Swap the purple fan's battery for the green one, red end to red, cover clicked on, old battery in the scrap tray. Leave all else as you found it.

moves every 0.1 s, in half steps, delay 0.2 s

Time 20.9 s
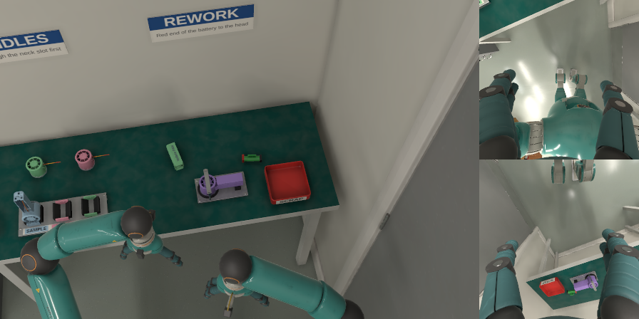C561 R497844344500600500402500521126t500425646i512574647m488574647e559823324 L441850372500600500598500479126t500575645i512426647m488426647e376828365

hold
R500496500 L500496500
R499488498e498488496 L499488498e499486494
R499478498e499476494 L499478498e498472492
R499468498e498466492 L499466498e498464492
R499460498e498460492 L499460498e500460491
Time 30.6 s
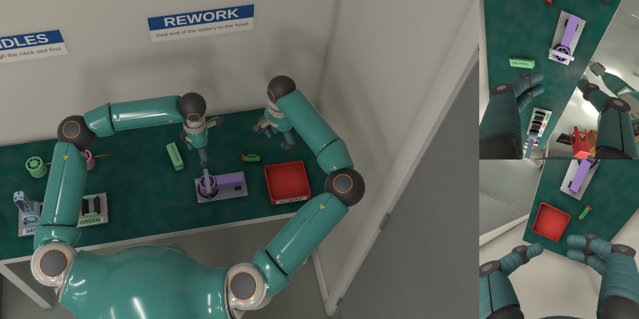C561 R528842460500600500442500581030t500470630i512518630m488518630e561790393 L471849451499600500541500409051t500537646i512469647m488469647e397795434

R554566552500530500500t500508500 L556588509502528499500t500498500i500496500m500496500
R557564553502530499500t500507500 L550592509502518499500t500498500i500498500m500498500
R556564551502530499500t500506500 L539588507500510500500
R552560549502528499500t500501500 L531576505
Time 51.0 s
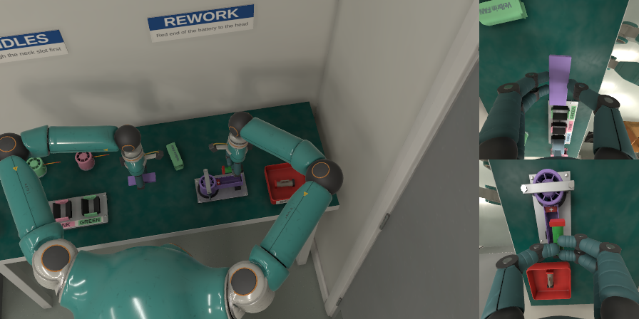C561 R493882456489599498484500599000t500492629i512506631m488506630e552806407 L424876446500600500517500401022t500519644i512480645m488480646e352806428

R498510497
hold
hold
R500500500
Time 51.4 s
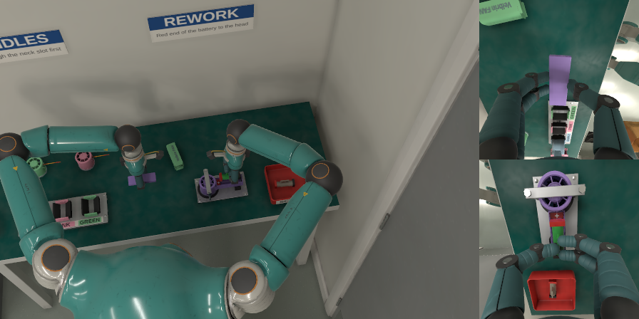C561 R492886455488599498484500599000t500492629i512506631m488506630e552808407 L424876446500600500517500401022t500519644i512480645m488480646e352806428

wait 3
R502502499504500495500
R502504499506500491500
R499508498
R499512498
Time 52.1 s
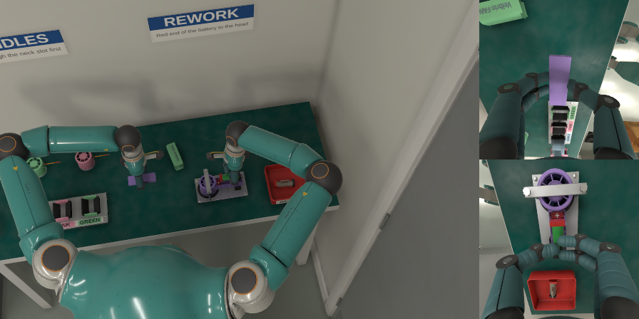C561 R492887455491600500484499599000t500492629i512506631m488506630e552807408 L424876446500600500517500401022t500519644i512480645m488480646e352806428

R500516500
R500516500
R504510499
R507504500500500497500
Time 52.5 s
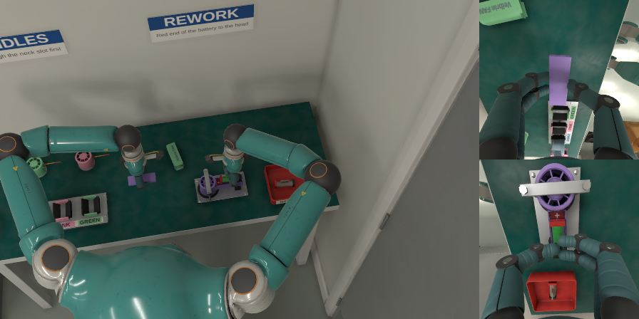C561 R492890455492600500484499599000t500492629i512506631m488506630e551809408 L424876446500600500517500401022t500519644i512480645m488480646e352806428

R503502500503500493500
R498506501502500486500
R498508501503500483500
R497510500501500484500
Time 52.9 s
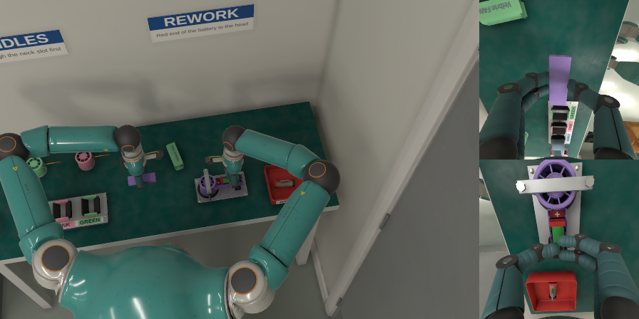C561 R492891455497600501484498599000t500492629i512506631m488506631e550808409 L424876446500600500517500401022t500519644i512480645m488480646e352806428

R500506500501500492500
R503502500502500496500
R503500500
hold
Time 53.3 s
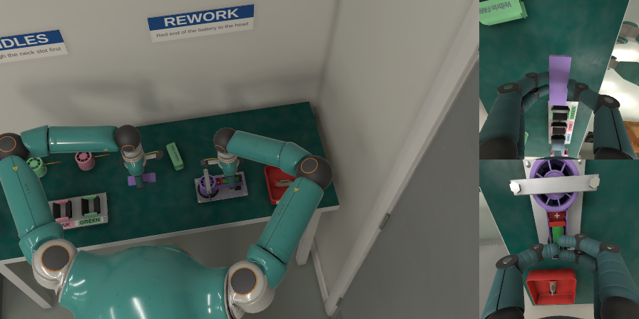C561 R492892455504600503483498599000t500492629i512506631m488506631e547808411 L424876446500600500517500401022t500519644i512480645m488480646e352806428

hold
R500506500
R500514500
R499518498
R497518500
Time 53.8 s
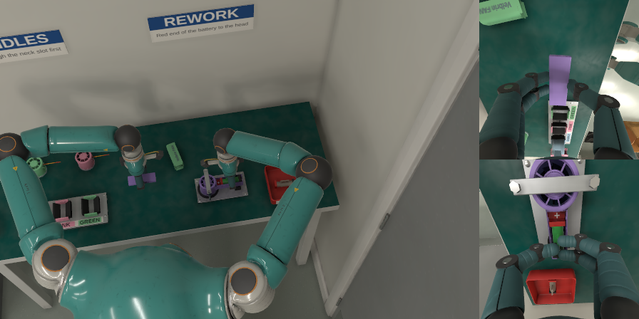C561 R492893455504600503483498599000t500492629i512506631m488506631e546809411 L424876446500600500517500401022t500519644i512480645m488480646e352806428

R499520498 Lt500466482i500532483m500532483
R500520500
R499520498
R499518498e493504505
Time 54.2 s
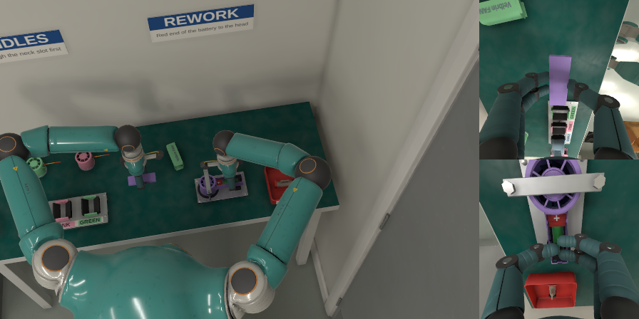C561 R492895455504600503484498599000t500492629i512506630m488506631e546810412 L424876446500600500517500401022t500520645i512481645m488481645e352806428

R499510498e495498503 Lt500464480i500531484m500531484
R499502498497500500500
R499500498
hold
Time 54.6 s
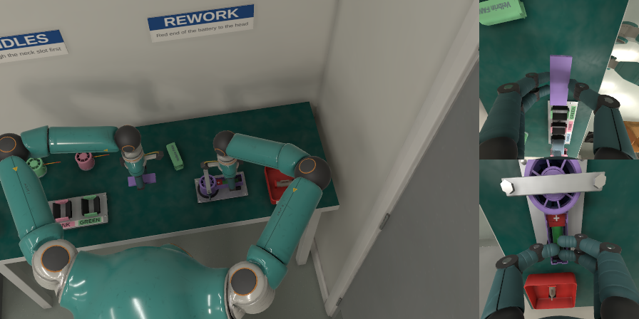C561 R492895455504600503484498599000t500492629i512506630m488506631e546809412 L424877445500600500517500401022t500520645i512481645m488481645e352807429

hold
hold
hold
R499502498t500517487i500485490m500485490
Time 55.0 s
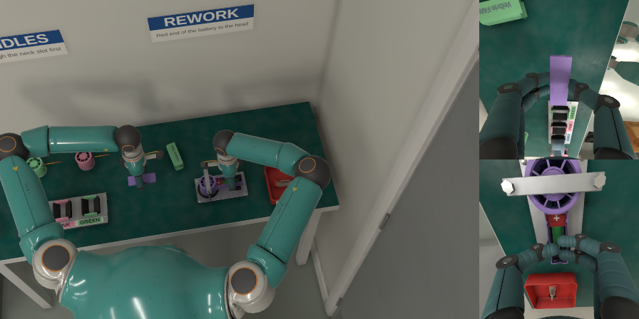C561 R492895455504600502484498599000t500492629i512506630m488506631e546809412 L424876446500600500517500401022t500520645i512481645m488481645e352806428

Rt500506496i500494497m500495497
Rt500499500i500501500m500501500
R499500498t500498500i500502500m500502500
R499484498t500496500i500504500m500504500
R500464500t500495500i500504500m500505500 L503500500
R505442504t500493500i500508500m500508500 L524500503
R515432507 L548500505
R538434519 L570502509
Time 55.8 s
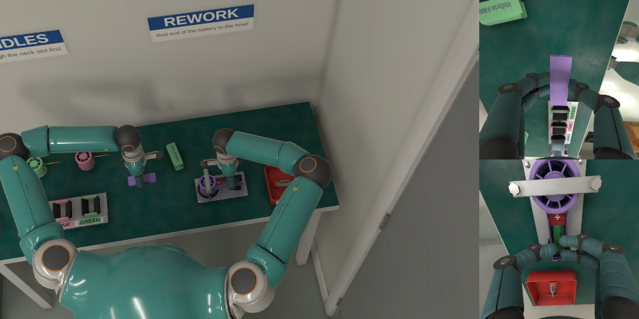C561 R492890454504600502484498599006t500487629i512510630m488511631e547806411 L425876446500600500517500402022t500520645i512481645m488481645e354807429

R564446531e526472474 L584502511
R579464539 L596502511
R588482541 L601500511
R589492542 L604502512e598504517
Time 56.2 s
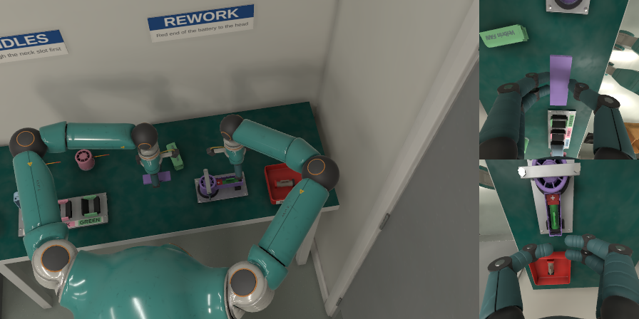C561 R499878458504600502484498599015t500483629i512516630m488516631e550801407 L438877447500600500517500401022t500520645i512481645m488481645e365808434

R590490544 L604502512e600502510
R592490543 L602502513502500499500
R592490543 L602502513
R590490544 L601506511
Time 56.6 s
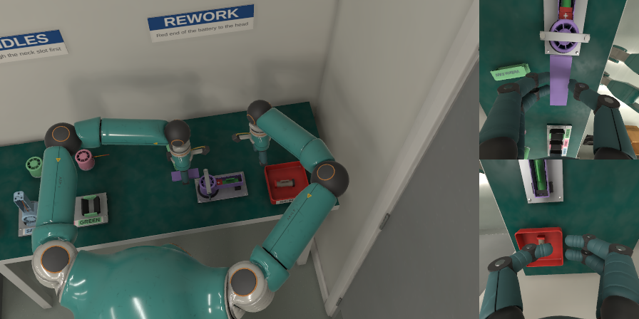C561 R521874468504600502484499599016t500483629i512516631m488516631e556803403 L463877450499600500517500402022t500520645i512481645m488481645e392810438

R589490542e496510505 L596514511
R582490540e490508510 L579528510i500530485m500530485
R574492536e486510512 L555540508
R560496529e485512513 L532540504
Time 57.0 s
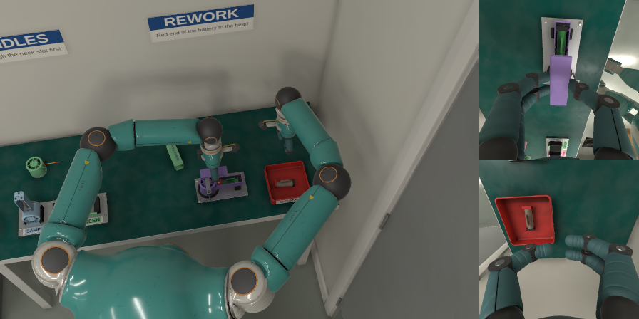C561 R540872477504600502484499599016t500483629i512516631m488516631e556805404 L484879452500600500517500401022t500520645i512481645m488481645e414814434

R545494522 L520526503
R525496511 L511514502
L506508501
hold
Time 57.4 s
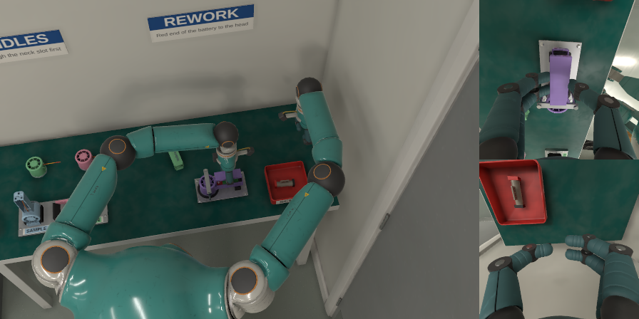C561 R551870483504600502484499599016t500483629i512516631m488516631e553807407 L491886453500600500517500402022t500520645i512481645m488481645e419818433

L500502500
hold
hold
hold
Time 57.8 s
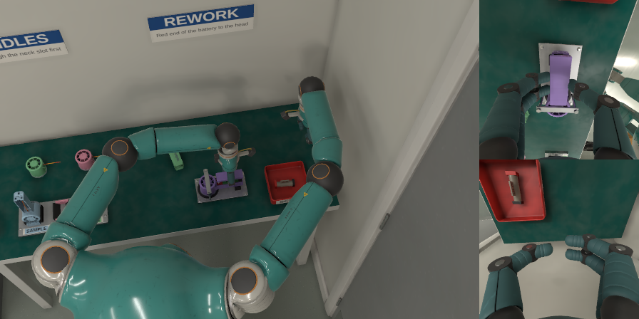C561 R552871483504600502484499599016t500483629i512516631m488516631e553808407 L492887453500600500517500402022t500520645i512481645m488481645e420818432

L500506503492500499500
L498514504484500499500
L500520503
L500518500
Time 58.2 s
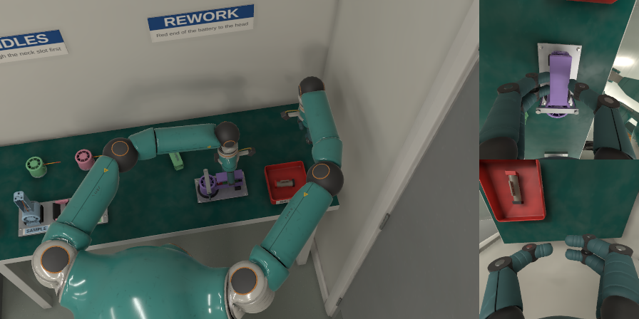C561 R552871483504600502484499599016t500483629i512516631m488516631e553808407 L491888454500600495517495402022t500520645i512481645m488481645e421821432

L500516500
L500512500500500500500
L500510500
R501500502 L500512500
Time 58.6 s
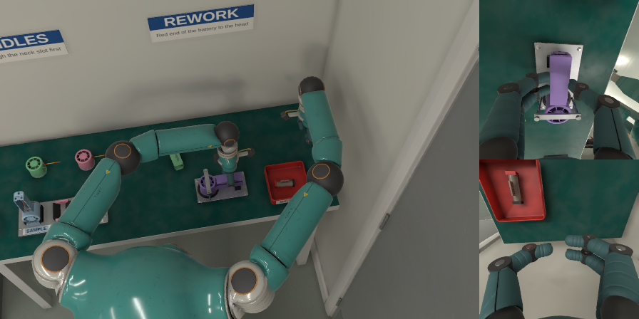C561 R552871483504600502484499599016t500483629i512516631m488516631e553808407 L491892453501600493517493402022t500520645i512481645m488481645e421823432

L500514500
L500520500
L500526500
L500530500t500461476i500528488m500528488
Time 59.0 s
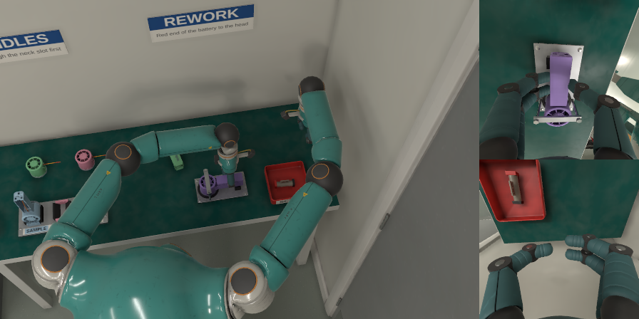C561 R552870483504600502484498599016t500483629i512516631m488516631e553808407 L492892453501600493517493402022t500520645i512481644m488481644e421823432

hold
hold
hold
L498514501
L498504501
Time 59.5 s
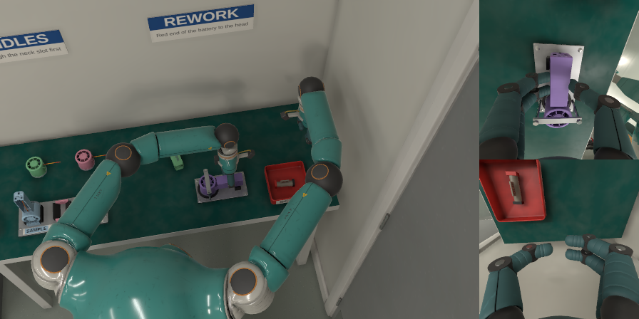C561 R552871483504600502484499599016t500483629i512516631m488516631e553808407 L492893453501600494517494402022t500520645i512482644m488482644e422824432

L498500501
L498498501
hold
hold
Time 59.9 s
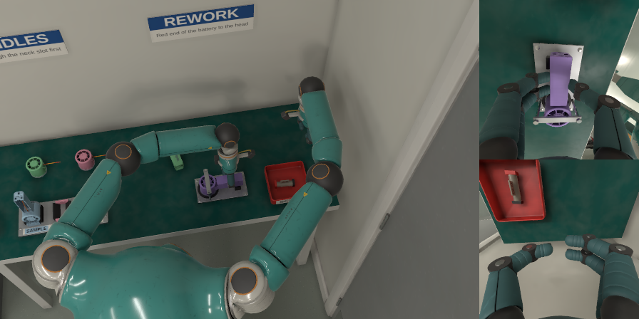C561 R553871483504600502484499599016t500483629i512516631m488516631e553808407 L492893453500600493517493402022t500520645i512481645m488481645e421823432

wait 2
Lt500469484i500522491m500522491
L500502503t500489496i500508498m500508498
Lt500501500i500499500m500499500
Lt500502500i500498500m500498500
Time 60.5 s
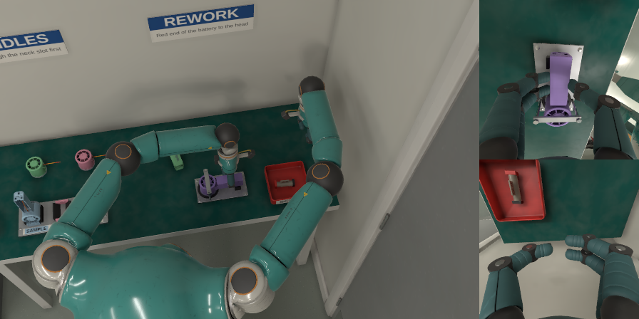C561 R552870483504600502484498599016t500483629i512516631m488516631e553808407 L492892453500600494517494402023t500521645i512481645m488481645e421823432

L500502500t500502499i500496500m500496500
L500498500t500502499i500496500m500496500
L500480500t500512500i500487501m500487501
L500460500t500515500i500486501m500486501
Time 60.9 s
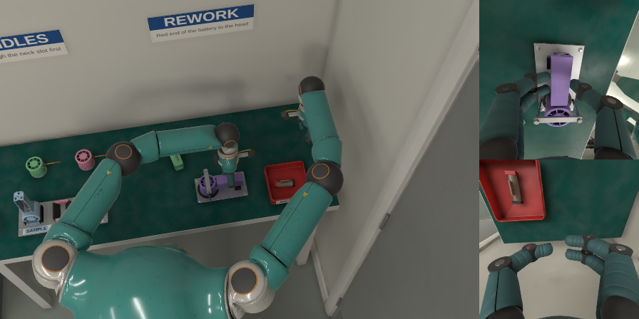C561 R552871483504600502484499599016t500483629i512516631m488516631e553808407 L491893454500600493517493402029t500525645i512478645m488478645e421823432

L500440500t500512501i500488501m500488501
L496428498t500505501
L480420497
L461422493
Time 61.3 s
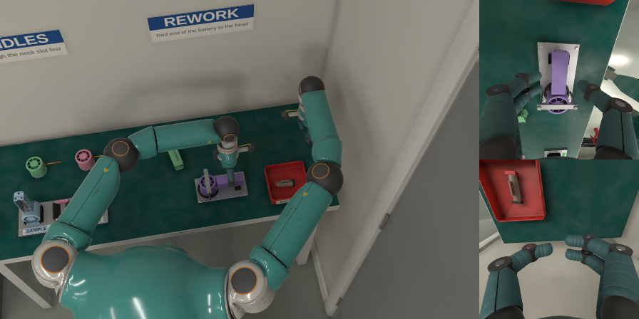C561 R552870483504600502484498599016t500483629i512516631m488516631e553808407 L491881454501600493517493402058t500539645i512464646m488464646e420817432

L447438491
L443458489m500499500
L454474491i500499500
L467484494
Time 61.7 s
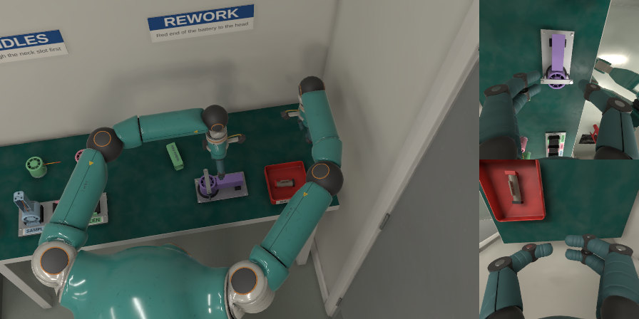C561 R552871483504600502484499599016t500483629i512516631m488516631e553808407 L481867452501600494517493402059t500539646i512463646m488463646e408808435

L482494496
hold
hold
hold
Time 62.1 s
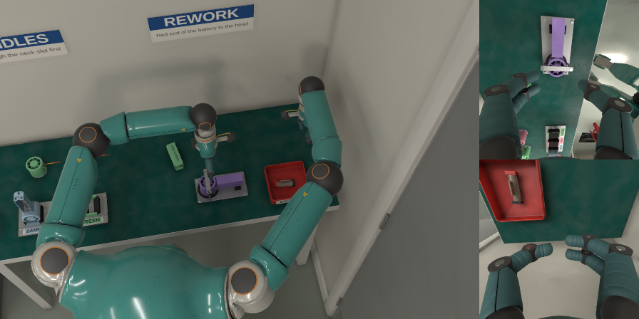C561 R552871483504600502484499599016t500483629i512516631m488516631e553808407 L476865451501600493517493402059t500539646i512462646m488462646e403807436

hold
L500500500
hold
hold
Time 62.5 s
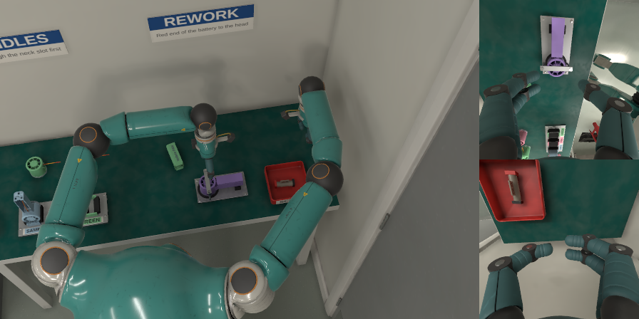C561 R552871483504600502484499599016t500483629i512516631m488516631e553808407 L477865451500600493517493402059t500539646i512462646m488462646e403807436

hold
hold
hold
hold
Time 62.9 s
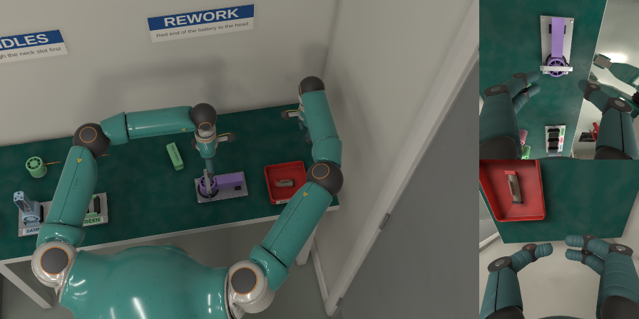C561 R552871483504600502484499599016t500483629i512516631m488516631e553808407 L477865451500600493517493402059t500539646i512462646m488462646e403807436

done
